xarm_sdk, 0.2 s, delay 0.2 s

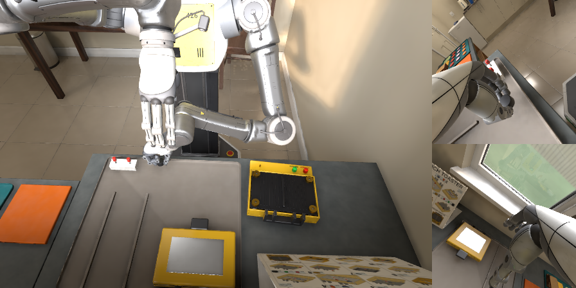R 561 37 443, 0 0 -100, 100 0 0, 104, tips 9 -10 133, 25 112 135, 7 113 135, -11 113 131. L 392 -85 52, 0 0 -100, 12 99 0, 20, tips 16 -32 134, 25 -70 135, 7 -68 135, -11 -44 65. Base. Camera 949 150 836, -64 -3 -77, -4 100 0
right.set_servo_cartesian([561.2, 37.0, 442.6, -179.9, 0.1, 90.0])
right.set_gripper_position(850)
right.move_thumb(8.8, -10.0, 133.1)
right.move_index(24.9, 112.2, 134.9)
right.move_middle(6.5, 112.7, 135.3)
right.move_ring(-11.4, 113.1, 131.3)
left.set_servo_cartesian([392.1, -84.7, 51.9, 179.9, 0.1, 173.4])
left.set_gripper_position(167)
left.move_thumb(15.6, -32.4, 134.1)
left.move_index(25.4, -69.9, 135.1)
left.move_middle(6.7, -68.0, 135.1)
left.move_ring(-11.0, -44.3, 64.5)
base.move(0.0, 0.0, 0.0)

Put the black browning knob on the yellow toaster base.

right.set_servo_cartesian([561.2, 37.2, 442.6, -179.9, 0.1, 90.0])
left.set_servo_cartesian([392.1, -84.8, 56.3, 179.9, 0.0, 173.3])
left.set_gripper_position(44)
left.move_thumb(15.6, -44.4, 131.0)
left.move_index(24.5, -64.9, 134.0)
left.move_middle(6.3, -62.4, 133.3)
left.move_ring(-11.0, -45.8, 60.5)
